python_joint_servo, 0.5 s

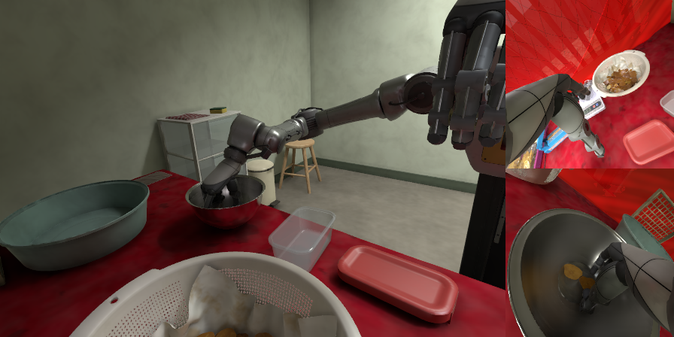R joints -7 73 6 116 54 -65 35, 520 -581 9, 0 0 -100, 98 -18 0, 20, tips 16 26 122, 17 76 124, 7 47 80, -11 44 71. L joints 112 30 -66 88 -103 96 -100, 551 -109 296, 0 0 -100, -100 0 0, 104, tips 9 10 133, 25 -112 135, 6 -113 135, -11 -113 131. Torso joints 537. Camera 897 -69 360, -66 -67 -34, -69 72 -9
right.servo_j([-0.129, 1.271, 0.113, 2.028, 0.942, -1.139, 0.604])
right.gripper.move(0.020)
right.move_thumb(0.016, 0.026, 0.122)
right.move_index(0.017, 0.076, 0.124)
right.move_middle(0.007, 0.047, 0.080)
right.move_ring(-0.011, 0.044, 0.071)
left.servo_j([1.956, 0.526, -1.159, 1.532, -1.790, 1.669, -1.741])
left.gripper.move(0.104)
left.move_thumb(0.009, 0.010, 0.133)
left.move_index(0.025, -0.112, 0.135)
left.move_middle(0.006, -0.113, 0.135)
left.move_ring(-0.011, -0.113, 0.131)
torso.move(0.537)

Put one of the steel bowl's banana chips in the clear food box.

right.servo_j([-0.132, 1.268, 0.113, 2.027, 0.940, -1.136, 0.603])
right.gripper.move(0.010)
right.move_thumb(0.017, 0.033, 0.122)
right.move_index(0.019, 0.068, 0.123)
right.move_ring(-0.011, 0.044, 0.072)
left.servo_j([1.957, 0.525, -1.160, 1.530, -1.790, 1.669, -1.742])
